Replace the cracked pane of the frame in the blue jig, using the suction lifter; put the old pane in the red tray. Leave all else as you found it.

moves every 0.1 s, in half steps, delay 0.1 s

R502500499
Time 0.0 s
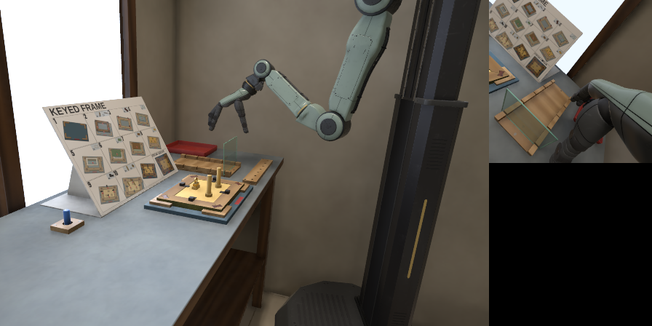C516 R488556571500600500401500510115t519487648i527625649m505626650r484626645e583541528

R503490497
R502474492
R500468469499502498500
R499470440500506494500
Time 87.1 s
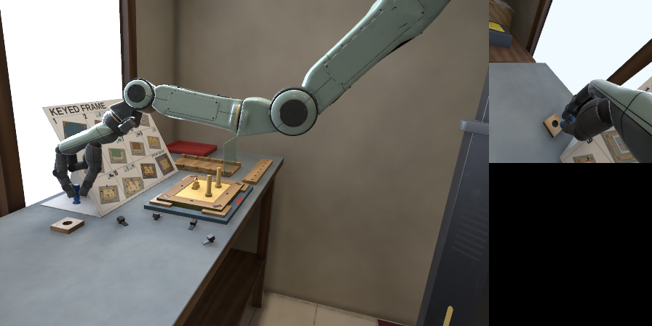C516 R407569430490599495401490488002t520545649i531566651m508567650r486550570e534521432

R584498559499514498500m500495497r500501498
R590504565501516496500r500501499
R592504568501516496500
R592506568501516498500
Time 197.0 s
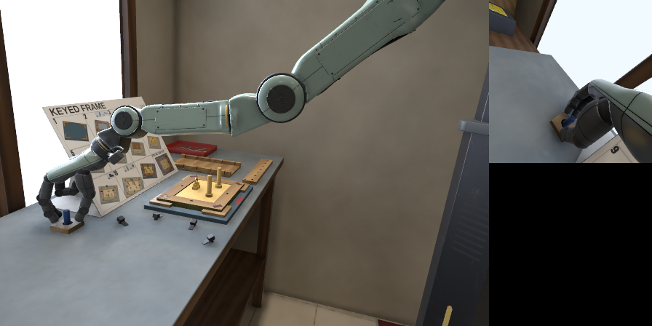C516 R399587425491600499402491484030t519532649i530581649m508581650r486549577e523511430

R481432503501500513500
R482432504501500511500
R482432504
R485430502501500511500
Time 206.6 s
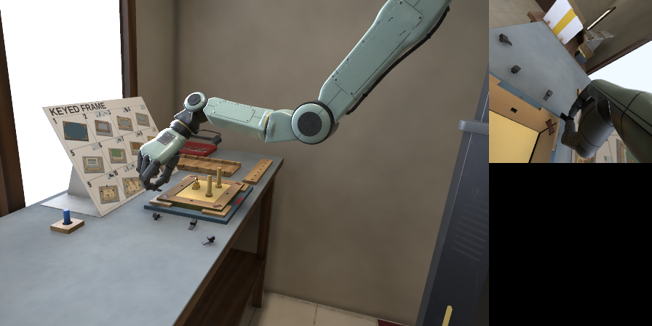C516 R442582466474596504455492411002t522540628i524568631m508554576r486551568e545523454

R548504591494488484500
R545504580495490486500
R533508554497492489500
R521510528498496493500
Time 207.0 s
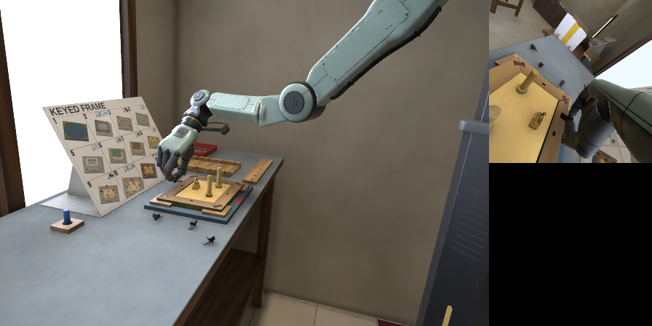C516 R451582483483598498462491408002t522540628i524568631m508554576r486551568e541515465

R510510509
R506506500
R505502495
hold
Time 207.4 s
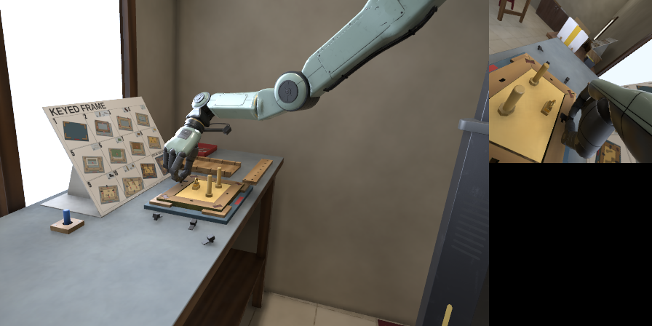C516 R453585487486599497463491407002t522540628i524568631m508554576r486551568e539511469

hold
hold
hold
hold
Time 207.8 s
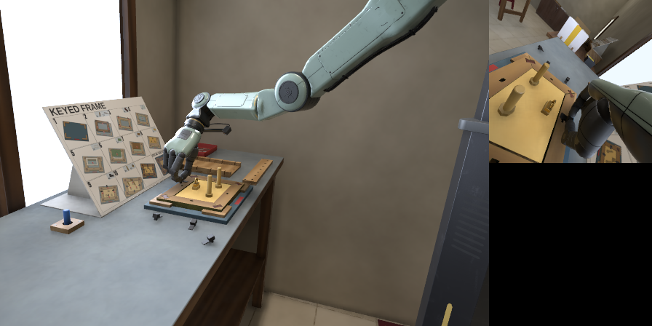C516 R453585487486599497463492407002t522540628i524568631m508554576r486551568e538511469

hold
hold
hold
hold
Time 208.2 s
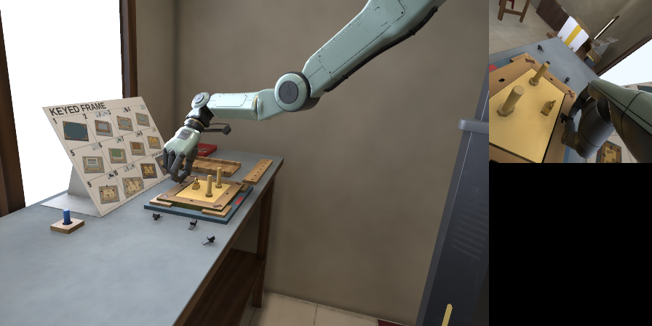C516 R453585487486599497463492407002t522540628i524568631m508554576r486551568e538511469

R514498495509494498500
R518500494518488496500
R514504493513490497500
R507504496
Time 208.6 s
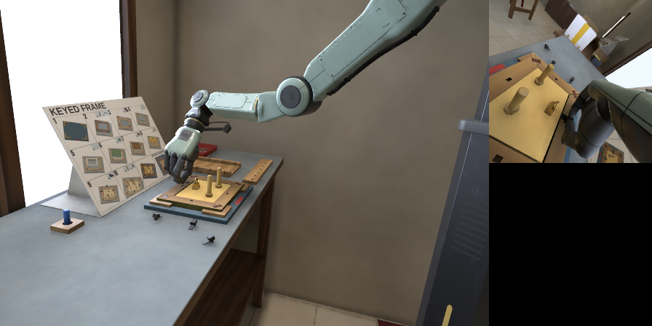C516 R455585486487599505469500405002t522540628i524568631m508554576r486551568e540514466

R504506499
R502504501
R502504499
R503502497
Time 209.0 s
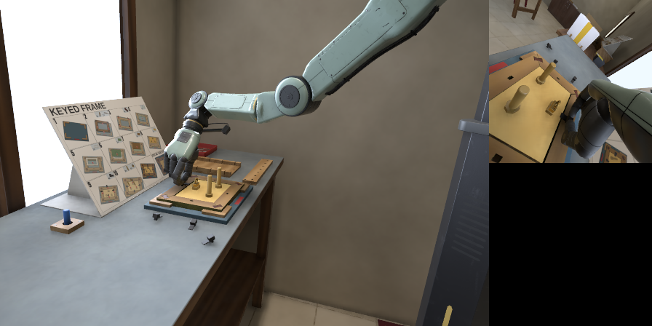C516 R454587486488599504469500405002t522540628i524568631m508554576r486551568e539513466

R505504497
R506506500
hold
hold
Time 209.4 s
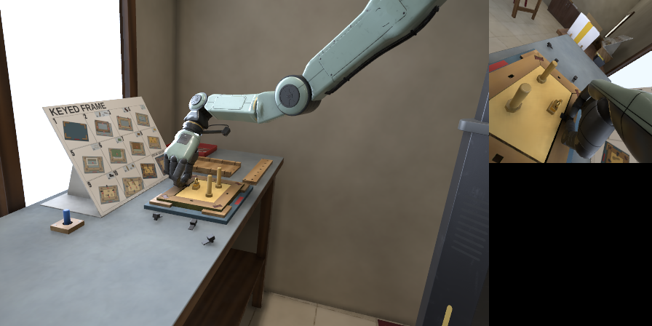C516 R455588486488599504469500405002t522540628i524568631m508554576r486551568e539513466

R505498497
hold
hold
hold
